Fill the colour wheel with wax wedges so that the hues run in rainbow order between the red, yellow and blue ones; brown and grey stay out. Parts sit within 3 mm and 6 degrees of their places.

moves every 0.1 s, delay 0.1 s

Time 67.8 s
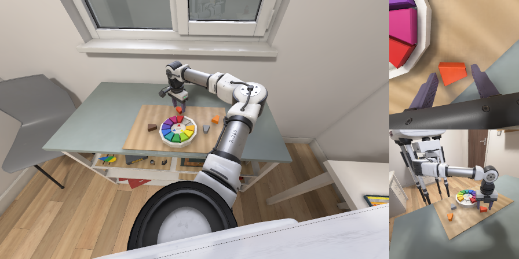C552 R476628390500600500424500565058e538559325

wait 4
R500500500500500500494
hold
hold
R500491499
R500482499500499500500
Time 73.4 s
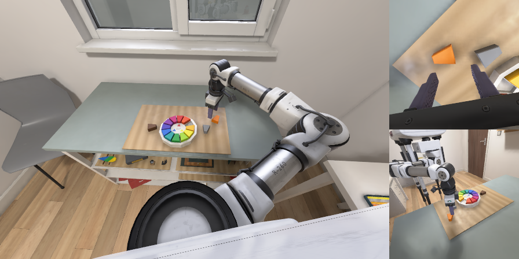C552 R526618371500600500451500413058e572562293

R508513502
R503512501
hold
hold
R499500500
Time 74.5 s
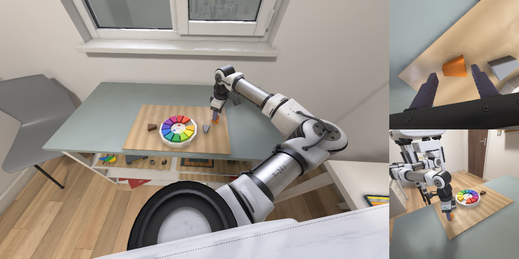C552 R529625372500600500451500413058e572566293

R500512499501500500479
hold
R500502500500500500500
hold
hold
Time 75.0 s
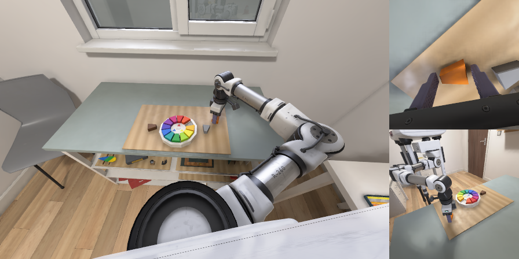C552 R529629371500600500451500413044e573567293

hold
hold
R500500500500500500494
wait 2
R500492500
R500482500
R498474500500496500500
R495472498500490500500
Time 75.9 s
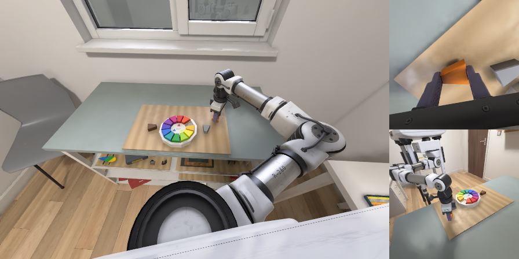C552 R529625371500600500452500412042e573564293

R489475497500480500500
R485479495500471500500
R480487493500463500500
R478493492499458500500
R477498492499456500500
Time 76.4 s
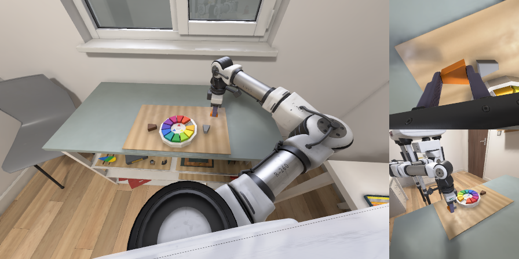C552 R522615369500600500497500400042e571560294

R477499492500456500500
R477500492500456500500
R477500492500455500500
R477500492500455500500
R477500492500456500500
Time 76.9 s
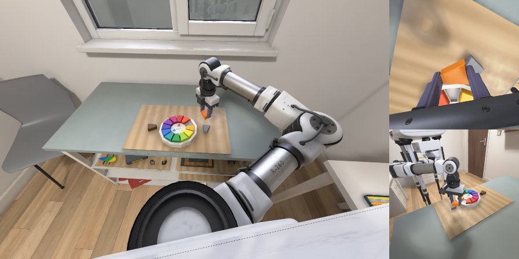C552 R510614365500600500569500428042e569562298

R477500492500456500500
R477500492499456500500
R477500492499456500500
R477500492500456500500
R480501492500460500500
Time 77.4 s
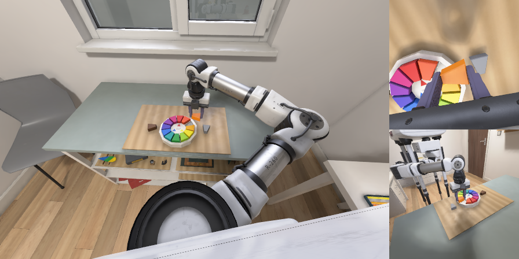C552 R498614361500600500600500498042e566564303

R482502493500465500500
R487504496500475500500
R492506498500484501500
R497506499
R499506499500498500500
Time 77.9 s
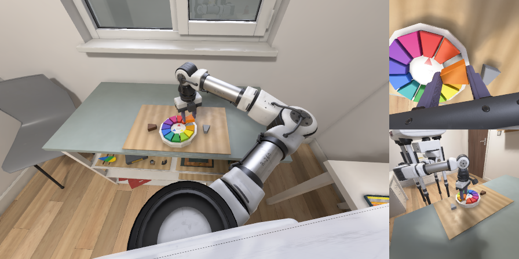C552 R491616358500600500590500543042e564565306

hold
hold
hold
R501503500
R501507501500499500500
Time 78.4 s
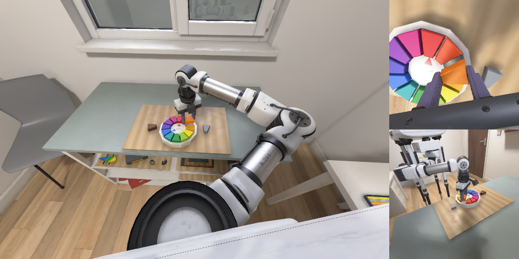C552 R491617358500600500590500545042e564566306

R501513501e502510499
R500515500e502512501
R500515500
R500512500500500500516
R500506500
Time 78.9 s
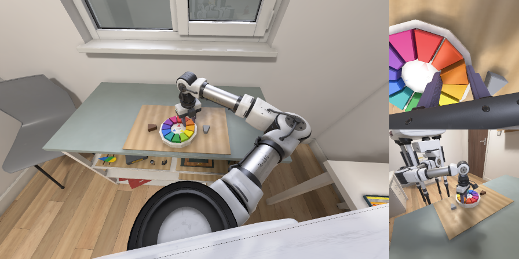C552 R491625358500600500589500545042e564571306

hold
hold
R500500500
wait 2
R500491500
R500481500500500500540
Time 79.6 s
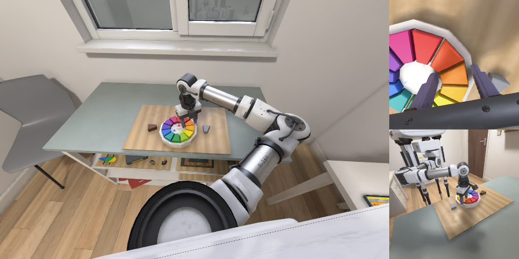C552 R491624358500600500589500545058e564571305

R498473498500500500540
R496471495500500500540
R492466489500500500540
R489461484500500500528
R485459479
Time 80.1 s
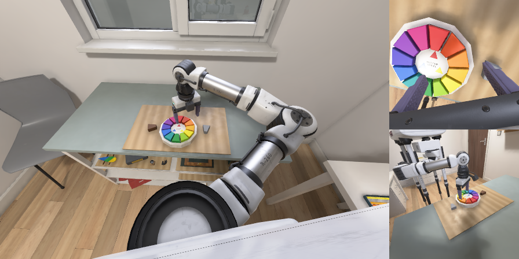C552 R488608354500600500589500545110e563563306

R484460476e495469498
R484465477e495462495
R486471479e494469496
R489480485e496482498
R493489490e497493500
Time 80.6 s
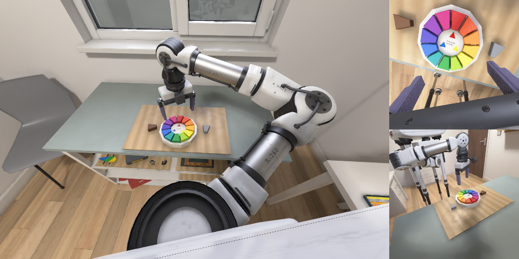C552 R482592344500600500589500545110e561549305

R497495496
R499498498
hold
hold
hold
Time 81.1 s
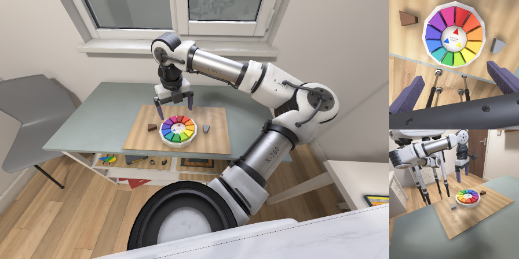C552 R480590342500600500589500545110e560547304

hold
hold
hold
hold
hold
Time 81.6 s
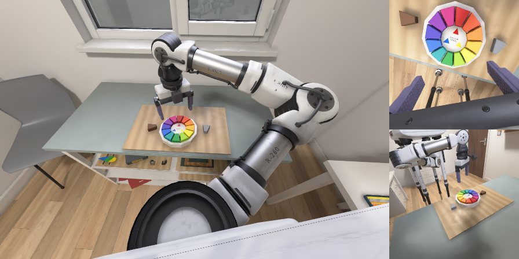C552 R480590343500600500589500545110e560547304

done
